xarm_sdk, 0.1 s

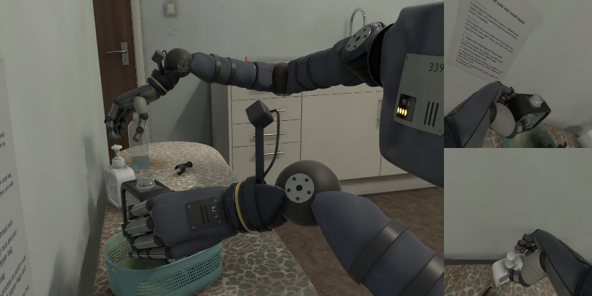R 598 -422 895, 22 38 -90, 93 -37 6, 42, tips 14 19 124, 21 75 125, 4 76 125, -13 76 122, -28 78 109. L 548 38 887, 34 -83 -44, -93 -35 -6, 34, tips 15 -21 124, 21 -71 126, 4 -70 125, -13 -70 121, -27 -88 110. Camera 555 565 1126, -19 -94 -27, -98 20 -3
right.set_servo_cartesian([597.6, -422.0, 894.7, 175.9, -25.8, 70.0])
right.set_gripper_position(369)
right.move_thumb(14.5, 18.8, 124.5)
right.move_index(21.0, 75.1, 125.2)
right.move_middle(3.8, 75.8, 125.2)
right.move_ring(-12.9, 75.8, 121.7)
right.move_little(-27.8, 77.6, 109.0)
left.set_servo_cartesian([548.1, 38.2, 886.8, -172.5, -63.7, -76.2])
left.set_gripper_position(304)
left.move_thumb(15.0, -21.1, 124.3)
left.move_index(21.3, -70.6, 125.6)
left.move_middle(4.1, -70.3, 125.3)
left.move_ring(-12.5, -69.7, 121.4)
left.move_little(-27.5, -87.6, 109.7)

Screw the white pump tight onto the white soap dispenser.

right.set_servo_cartesian([600.7, -420.8, 895.1, 173.4, -21.4, 84.5])
right.set_gripper_position(376)
right.move_thumb(14.5, 17.9, 124.6)
right.move_index(20.9, 75.7, 125.8)
right.move_middle(3.8, 75.6, 125.2)
right.move_ring(-12.9, 75.6, 121.6)
left.set_servo_cartesian([548.2, 38.4, 886.8, -172.5, -63.7, -76.2])
left.set_gripper_position(171)
left.move_thumb(16.2, -55.2, 112.3)
left.move_index(19.9, -51.5, 120.3)
left.move_middle(4.0, -60.2, 122.0)
left.move_ring(-12.5, -63.8, 120.0)
left.move_little(-27.6, -88.5, 109.8)
